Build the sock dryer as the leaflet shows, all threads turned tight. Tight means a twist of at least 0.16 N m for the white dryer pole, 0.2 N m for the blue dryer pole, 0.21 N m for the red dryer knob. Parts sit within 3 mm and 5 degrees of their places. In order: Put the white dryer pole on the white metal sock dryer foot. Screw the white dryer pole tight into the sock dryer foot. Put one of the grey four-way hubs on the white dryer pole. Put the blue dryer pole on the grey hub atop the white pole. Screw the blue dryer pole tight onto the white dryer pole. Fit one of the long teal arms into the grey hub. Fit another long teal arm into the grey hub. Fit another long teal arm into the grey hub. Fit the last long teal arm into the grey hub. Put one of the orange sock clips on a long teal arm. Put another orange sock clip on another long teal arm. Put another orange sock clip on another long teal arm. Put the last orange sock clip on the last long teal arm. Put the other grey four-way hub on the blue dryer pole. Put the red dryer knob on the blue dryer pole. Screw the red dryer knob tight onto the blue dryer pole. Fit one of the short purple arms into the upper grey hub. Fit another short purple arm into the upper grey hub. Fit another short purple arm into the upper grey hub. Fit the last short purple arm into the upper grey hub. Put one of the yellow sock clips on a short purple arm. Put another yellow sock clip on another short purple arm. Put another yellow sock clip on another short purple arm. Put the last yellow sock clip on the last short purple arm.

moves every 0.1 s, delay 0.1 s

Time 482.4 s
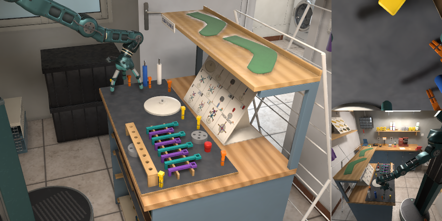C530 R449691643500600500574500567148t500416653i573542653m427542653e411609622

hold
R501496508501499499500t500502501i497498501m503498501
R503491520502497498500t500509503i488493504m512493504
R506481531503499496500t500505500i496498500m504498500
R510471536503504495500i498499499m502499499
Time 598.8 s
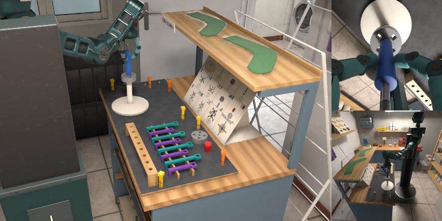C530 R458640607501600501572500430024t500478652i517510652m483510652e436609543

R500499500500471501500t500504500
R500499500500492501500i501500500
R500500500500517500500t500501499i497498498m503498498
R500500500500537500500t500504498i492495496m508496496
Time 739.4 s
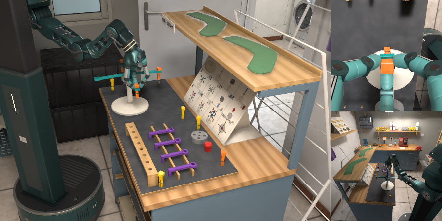C530 R470657572502600501403502523018t500482653i516509653m486508652e408635612

Rt500498500i502501500m497502501
Rt500497500i502501500m496502501
Rt500496500i504502500m493504501
Rm493504501
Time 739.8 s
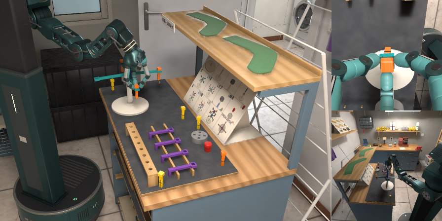C530 R470657572502600501403502523024t500479653i518511653m484509652e408635612

Ri502501500m493504501
hold
Rm496502501
hold
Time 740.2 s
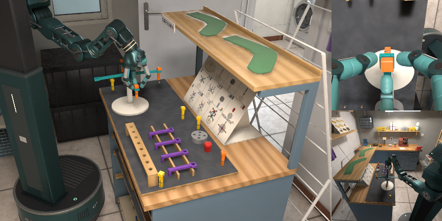C530 R470657572502600501403502523032t500477653i521512653m478513652e408634612

hold
Rm498501500
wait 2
R500493500
R500481500t500499500
R501468503499499500500i501500500m500500501
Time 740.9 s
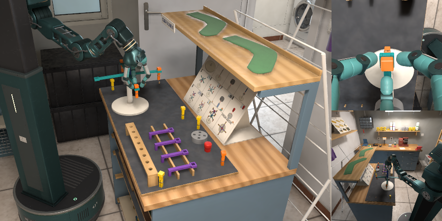C530 R470654572502600501403502523033t500476653i521512653m477513652e409632611

R501461509499499501500m502499500
R502457515499499502500t500498500i502501500m501499500
R503456519500499502500t500499500i500500499m502499500
R504456522t500497500i502501500m499501500
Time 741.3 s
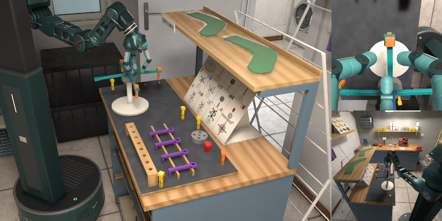C530 R471636578500600500402500521034t500475653i522513653m478513653e412620613

R503458523t500500499i501500500m501500500
R503459524500499500500t500498500i503502500m498501500
R502459525t500498500i502501500m498501500
R501462524
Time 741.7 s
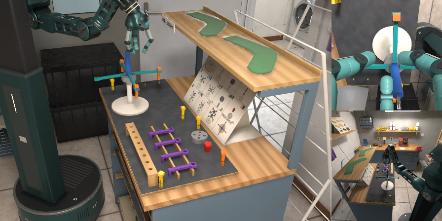C530 R472621586500600500402500520037t500473652i523513652m477513653e415611616

R501466522
R501471518499500500500
R500476514
R500485510
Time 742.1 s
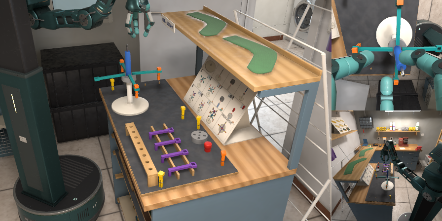C530 R472606596500600499402500520039t500472653i524514652m476514653e418599622

hold
hold
hold
hold
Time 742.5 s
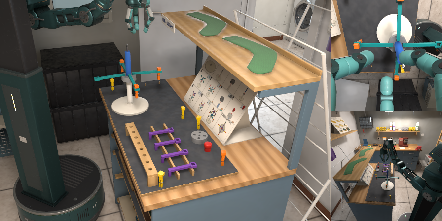C530 R472604597500600499402500520039t500472653i524514652m476514653e418597622

R499500500
B500500503
B500500512
B500500525
R501500502 B500500537
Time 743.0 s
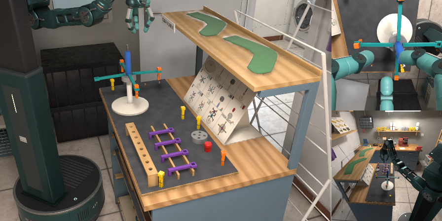C530 R473604599500600499402500518039t500472653i524514652m476514653e419597625

B500500547
B500500557
B500500565
R499499501500499499500 B500500572
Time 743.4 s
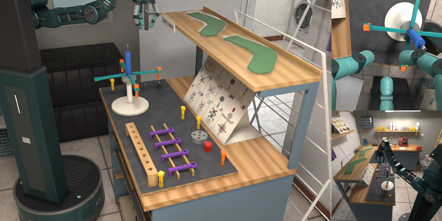C530 R478605617500600499400500506039t500472653i524514652m476514653e421597634

B500500576
R500500501500500500500 B500500579
B500500581
B500500580
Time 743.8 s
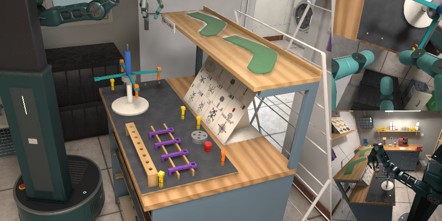C530 R481604649501600499401501483039t500472653i524514652m476514653e421598653

B500500576
B500500571
B500500565
B499500557
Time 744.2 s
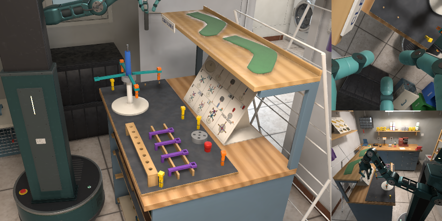C530 R476604685501600499409501459039t500472653i524514652m476514653e416598676

R500500499 B499500547
R500500498 B500500537
B500500525
R500500499 B500500513
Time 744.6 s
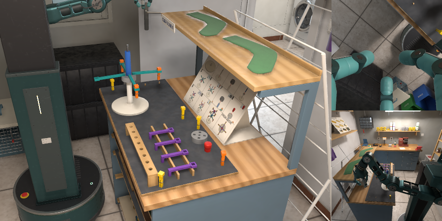C530 R469604703501600499415501448039t500472653i524514652m476514653e412598685

B499500503
R501500498 B495500499
B489500499
B484500500
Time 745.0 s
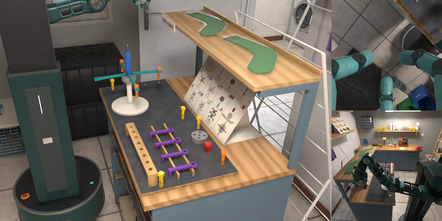C530 R469605704501600499416501447039t500472653i524514652m476514653e413598683

B479500501
B473500501
B468500501
B463500501
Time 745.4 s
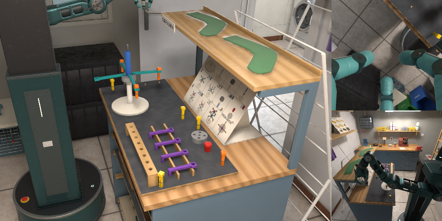C530 R472604694501600499415501447039t500472653i524514652m476514653e416598673

B459500501
B455500501
B451500501
B446500501
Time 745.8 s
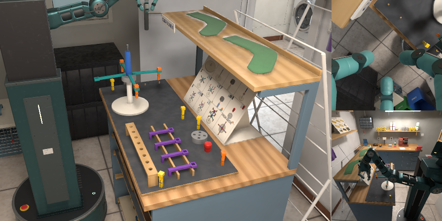C530 R478604677501600499416501446039t500472653i524514652m476514653e422598655

B442500501
B439500501
B436500501
B433500501
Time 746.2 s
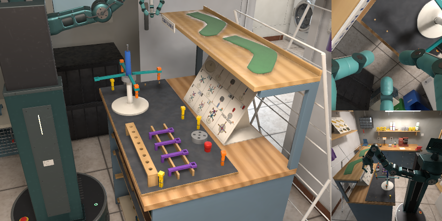C530 R484604657501600499416501446039t500472653i524514652m476514653e428598637

B431500500
B429500500
B427500501
B425500501
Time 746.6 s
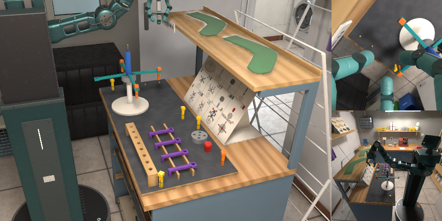C530 R493604629501600499416501446039t500472653i524514652m476514653e437598610

B424500501
B424500501
B423500501
B423500500
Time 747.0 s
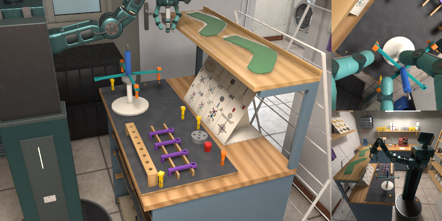C530 R504604595501600500416501446039t500472653i524514652m476514653e449598572

B424500500
B425500501
B426500501
B428500501
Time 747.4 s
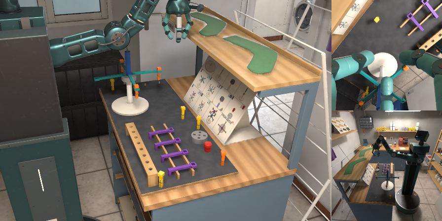C530 R513604568501600500416501446039t500472653i524514652m476514653e457598549

B430500501
B432500501
B435500500
B437500500
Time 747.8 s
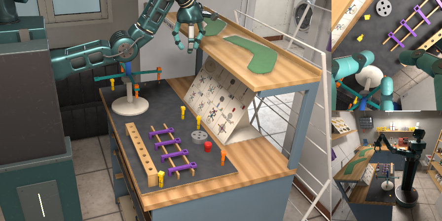C530 R524604537501600500416501446039t500472653i524514652m476514653e468598514

B441500500
B445500501
B449500501
B452500501
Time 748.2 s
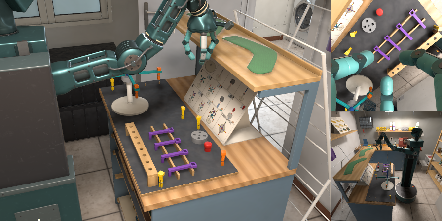C530 R532604513501600500416501446039t500472653i524514652m476514653e476598491

B457500500
B462500500
B466500500
B471500500
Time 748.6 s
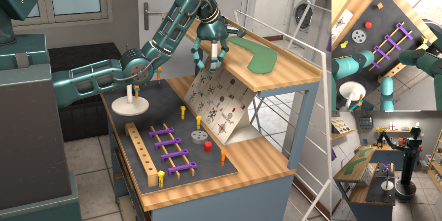C530 R537604498501600500416501445039t500472653i524514652m476514653e480598479

B477500500
B482500500
B487500500
B492500500
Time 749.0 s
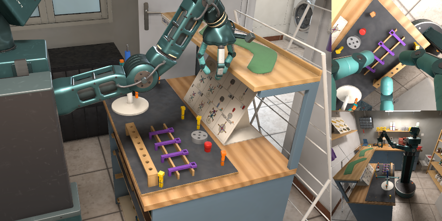C530 R540604488501600500416501445039t500472653i524514652m476514653e484598468

hold
hold
hold
hold
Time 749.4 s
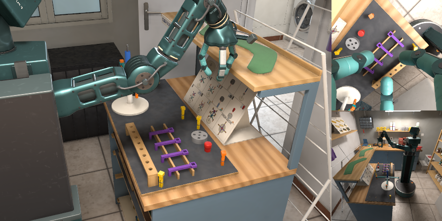C530 R540604487501600500416501445039t500472653i524514652m476514653e484598467

hold
R500513494
R501527490500499501500
R502539487
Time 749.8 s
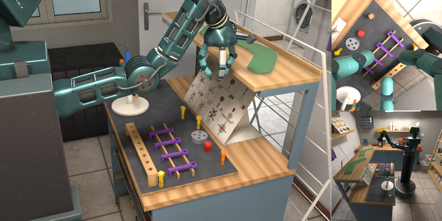C530 R540608485501600500416501445039t500472653i524514652m476514653e485604466

R502543486500501501500
R503548485500502501500
R505549487501503501500
R509549491501505500500
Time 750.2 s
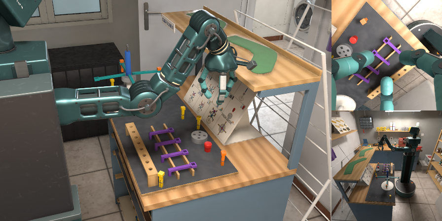C530 R542627479500600500416500446039t500472653i524514652m476514653e486622462

R512549495501505500500
R513549501500504500500
R513549508500503500500
R512546517500501500500
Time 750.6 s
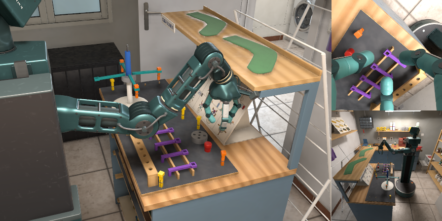C530 R547648478499600501412500452039t500472653i524514652m476514653e483635461

R512544523499498499500
R511541527499496499500
R511540529500496499500
R509536528500497499500
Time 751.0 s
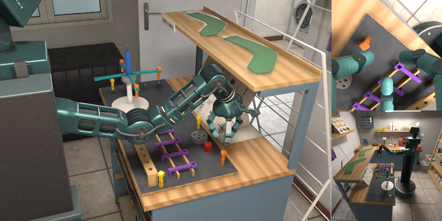C530 R551664487499600500413499450039t500472653i524514652m476514653e481640465

R507533524500497499500
R505528517
R503523510
R501514504
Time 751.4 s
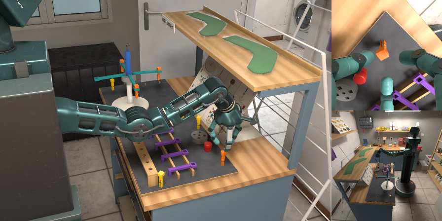C530 R555680497500600500416500447039t500472653i524514652m476514653e479641470

hold
hold
hold
R499506500500498500500t500503500i498499500m503498500
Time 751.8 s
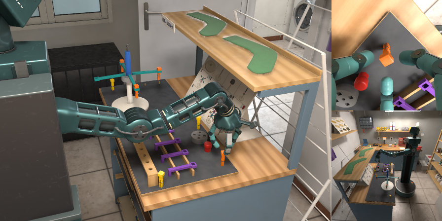C530 R555682498500600500416500447039t500472653i524514652m476514653e479642470

R499512501500496500500t500503499i496498499m504498499
R499513501t500506498i492495497m508495497
R499510500t500501500i499499500m501499500
R499507500t500503499i497498499m504498499
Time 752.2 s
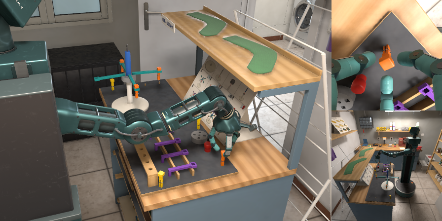C530 R554686498500600500417500444028t500476651i519511651m481511651e478644469

R500504500t500499501i503502501m497502501
Ri502501501
hold
Rt500502501i499500501m501499501
